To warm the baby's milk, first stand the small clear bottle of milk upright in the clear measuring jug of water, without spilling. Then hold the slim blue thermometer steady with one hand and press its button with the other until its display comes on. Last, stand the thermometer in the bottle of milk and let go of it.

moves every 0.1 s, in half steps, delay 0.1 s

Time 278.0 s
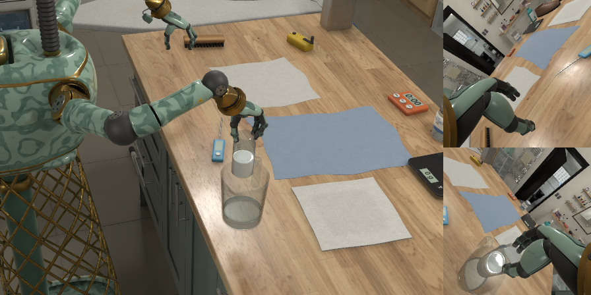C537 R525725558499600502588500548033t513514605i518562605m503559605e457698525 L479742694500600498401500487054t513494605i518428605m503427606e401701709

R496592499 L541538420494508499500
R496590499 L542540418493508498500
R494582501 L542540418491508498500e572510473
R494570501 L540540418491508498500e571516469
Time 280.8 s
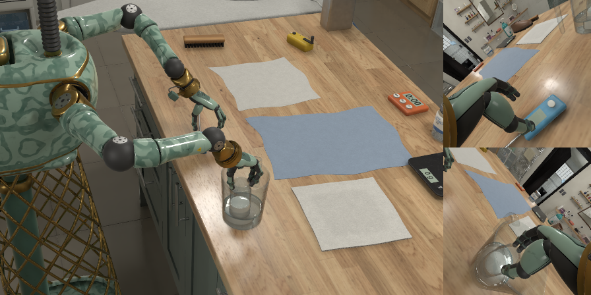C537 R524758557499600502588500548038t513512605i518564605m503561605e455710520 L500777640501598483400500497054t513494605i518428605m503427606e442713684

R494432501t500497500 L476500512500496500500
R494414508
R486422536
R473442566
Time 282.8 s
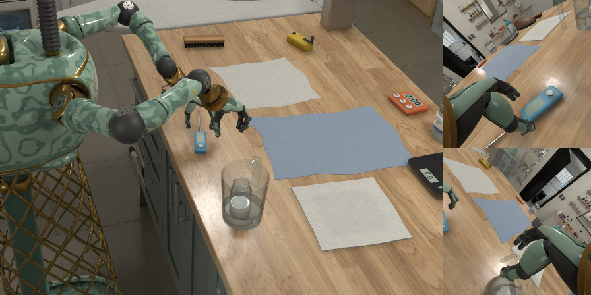C537 R516737582499600502588500548048t512509605i518569605m503570605e459698527 L497777642501598483400500494054t513494605i518428605m503427606e439712688

R495500503 L496500501t500497500i500502500m500503500
R489500513502500501500e508504506 L496508499t500494500i500505500m500505500e505514495
R482500527505500503500e511502510 L497518497e506520492
R468502549507500504500 L499524496t500495500i500505500m500505500e510522489
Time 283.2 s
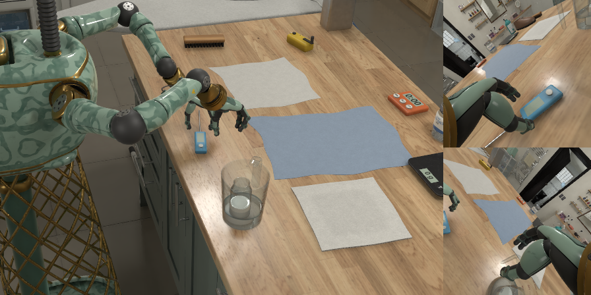C537 R514737583498600504588500548048t512509605i518569605m503570605e460698527 L497778642501598483400500494048t513491605i517431605m503430606e439713688

R455504568509498504500 L497526497t500496500i500505500m500505500e510520489
R447512579512498505500e512492516 L497524497500498500500t500496500i500505500m500506500e508520490
R445524581514498509500e522490532 L497520497t500496500i500505500m500506500
R448540574513498509500e525494535 L496512499t499496500i500505500m500506500
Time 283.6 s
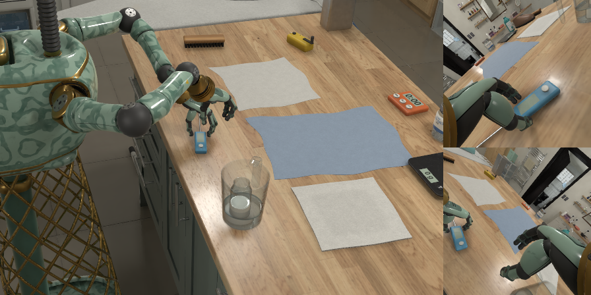C537 R505739598495599511587499548048t513509605i518569605m503570605e462696531 L497784641501598483400500493037t513486605i517436605m503436606e440717687

R450558565512498507500 L496506501t499496500i500505500m500506500
R456574556512498505500 Lt500496500i500505500m500506500
R462582546510498506500 Lt500497499i500502499m500502499
R464584539510498506500 Lt501487497i500507498m500504498
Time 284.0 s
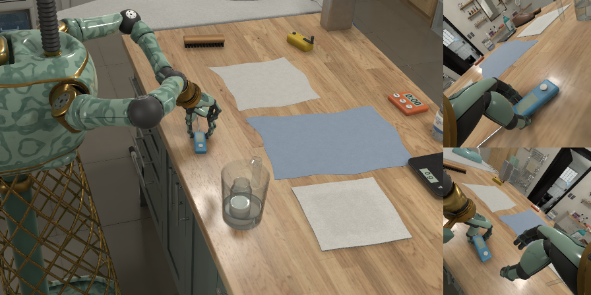C537 R496753612489598519587500550048t513509605i518569605m503570605e468696538 L497785641501598483400500493031t513484605i517441606m503441606e440719687

R470580538507498504500 Lt502478494i500512496m500506497
R477572534505500503500 Lt502475493i500515496m500508497
R485562530504500501500 Lt502475493m501509497
R490548527 Li499515496
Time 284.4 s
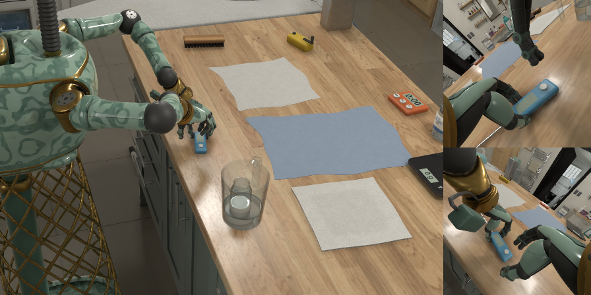C537 R491769620486596524586500550048t513509605i518569605m503570605e475704546 L497785641501598483400500493028t513482604i518441605m503441605e440719687

R495538522
R496522511 Lm500509497
R497508503
hold
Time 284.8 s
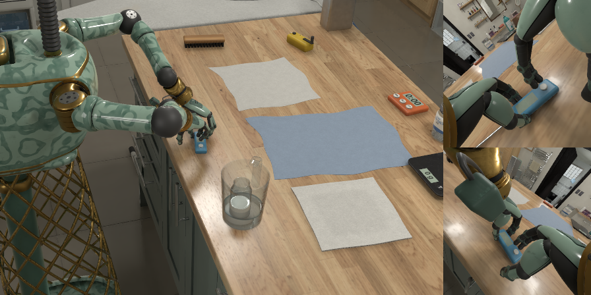C537 R490776624486596524586500551048t513509605i518569605m503570605e477711551 L497785641501598483400500493028t513482604i517441605m504441605e440719687

hold
hold
hold
L498498499
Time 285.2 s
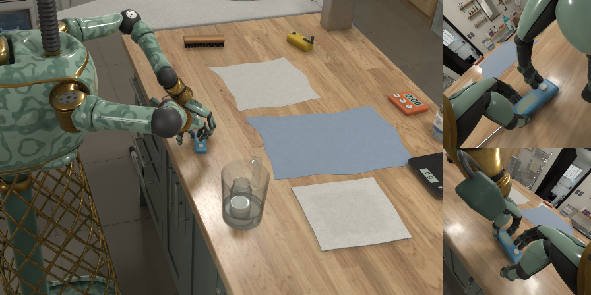C537 R490776624486596524586500551048t513509605i518569605m503570605e477711551 L497785641501598483400500493028t513482604i517441605m503441605e440719687

R500500498
hold
hold
hold
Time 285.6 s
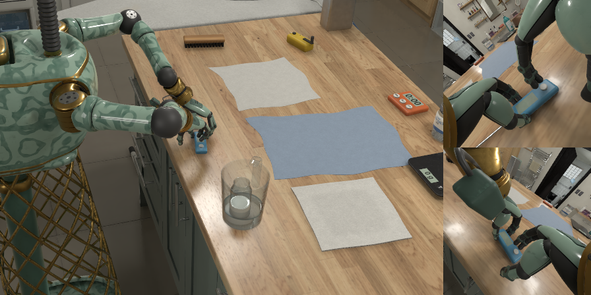C537 R490776624486596524586500551048t513509605i518569605m503570605e477711551 L497785641501598483400500493028t513482604i517441605m503441605e441718686

R496510501
R498520500498500500500
R498522500
R498518500
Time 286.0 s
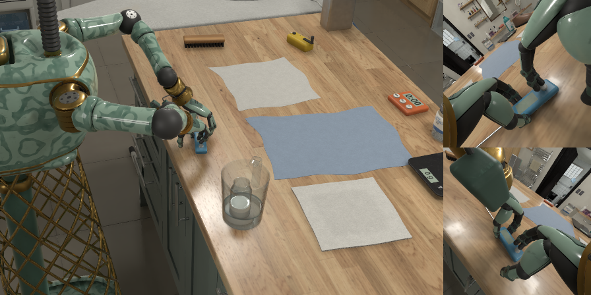C537 R491779624486596524586500551048t513509605i518569605m503570605e478712551 L497785641501598483400500493028t513482604i517441605m503441605e441718686

R496510499
R496504499
hold
hold
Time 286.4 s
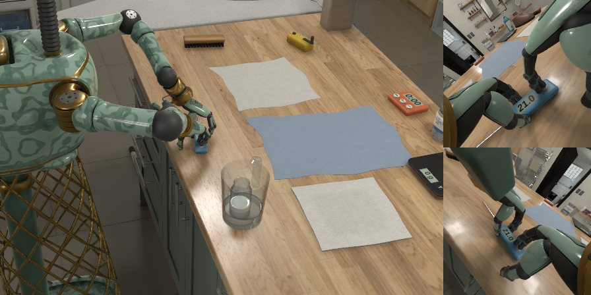C537 R490781624486596524586500551048t513509605i518569605m503570605e478714551 L497785641501598483400500493028t513482604i517441605m503441605e441718686

R498492500t500497500i500503500m500503501 Lt501487497i500508498m500504499
R498482500m500504501 Lt501500500i500501500m500501500
R496476499 Lt500502500i500498500m500498500
R496476499 L496496501t500502500i500497500m500497500
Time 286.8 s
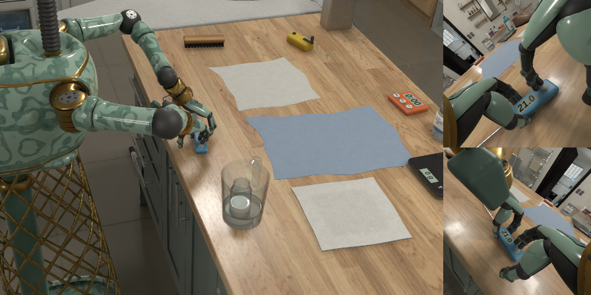C537 R491778624486596524586500551053t512506605i518572605m503573606e478712551 L497785641501598483400500493030t513484605i517441605m503441605e441719686

R496484501m500500499 L497480503t500503500i500496500m500496500
L496462509t500507500i500492500m500492500
L493442530m500492500
L490430552i500494500
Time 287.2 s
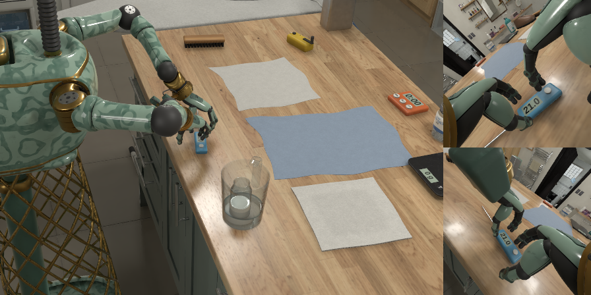C537 R490776624486596524586500551054t512506605i518572605m503573605e477710551 L497779642501598483400500493041t513488605i517435605m503435605e440715687

L489430573t499502500
L488438587e449466543
R500500502496504499500 L486442590e446480542
R504502507493512498500 L489446583t500499500
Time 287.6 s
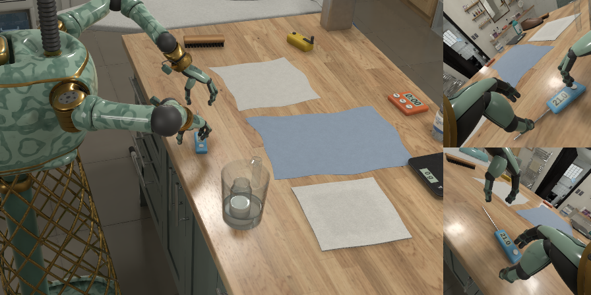C537 R491776624486596523586500550054t512506605i518572605m503573605e477710551 L496764659502598482400500493048t513492605i517431605m503430605e430705697

R509504512488520495500 L491460564
R513506513484526494500 L494474543
R514506515482530494500 L495486522
R514506515480532494500e504506567
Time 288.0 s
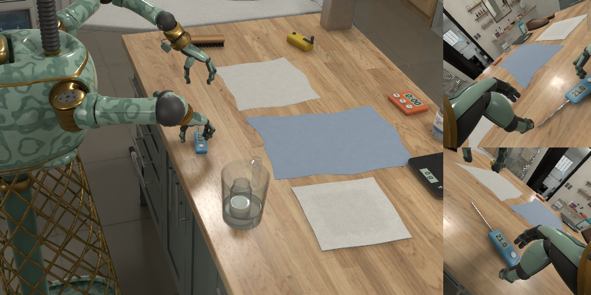C537 R493777627492599515593502536054t512506605i518572605m503573605e479709559 L494756672502598482400500493048t513491605i517430605m503430605e421703702

R514506515482530494500
R513506513484528494500
R511502510486522495500
R506502507491514496500
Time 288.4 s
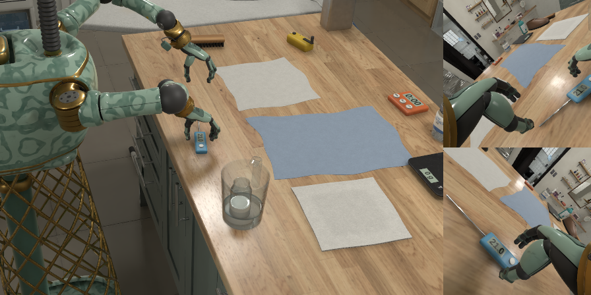C537 R497778630498600503599501514054t512506605i518572605m503573605e479710573 L494756672501598483400500493048t513491605i517430605m503430605e421703703

R502500501495508497500
hold
hold
hold
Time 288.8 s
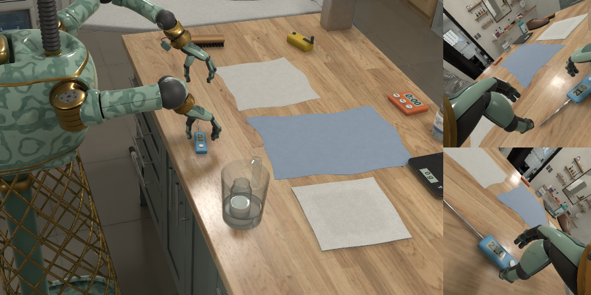C537 R498778631499600499600501509054t512506605i518572605m503573605e478710578 L494756672501598483400500493048t513491605i517430605m503430605e421702703

hold
hold
L499500496
R499500496 L499500494
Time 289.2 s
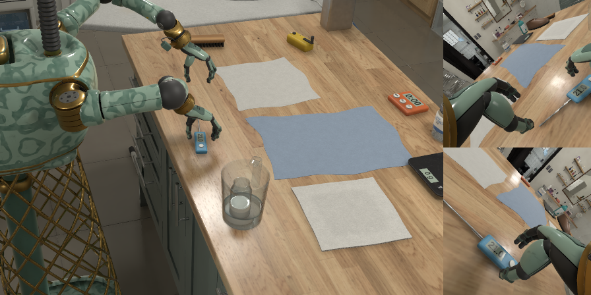C537 R498778631500600500600501509054t512506605i518572605m503573605e478710578 L494756672501598483400500493048t513491605i517430605m503430605e421703703

hold
hold
R497500497
hold
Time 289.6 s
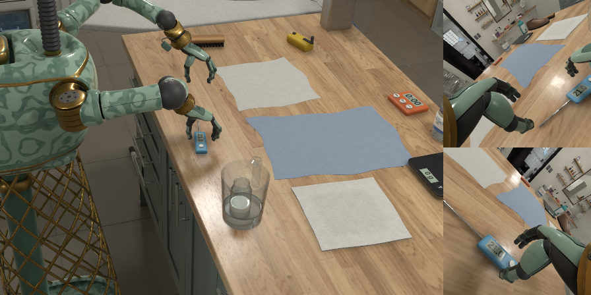C537 R498778630499600500600501509054t512506605i518572605m503573605e478710577 L494756672501598483400500493048t513491605i517430605m503430605e421702702

R497506497t500504500i500495500m500495500
R497514497
R497520497502498500500t500504500i500495500
R497524497t500504500i500495500m500495500
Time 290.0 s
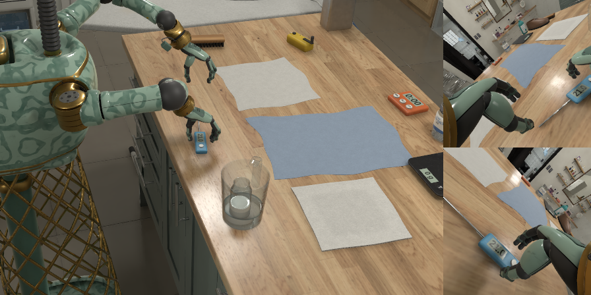C537 R498780630500600500600500509047t513509605i518568605m503569605e478711578 L494756672501598483400500493048t513491605i517430605m503430605e421702702

R499522496t500504500i500495500m500495500
R499520496t500504500i500495500
R497514497t500504500i500495500m500496500
R497506497t500504500i500495500m500496500
